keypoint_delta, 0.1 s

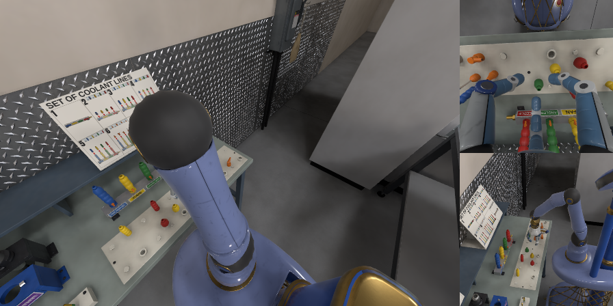R -197 611 361, 0 100 0, -95 0 -31, 47, tips 0 -31 147, 27 16 146, -27 16 146. Base. Camera 730, 0 74 67, 100 0 0

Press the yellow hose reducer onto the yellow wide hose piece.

R474521480490500511510500489t500500500i500500500m500500500 B500500500
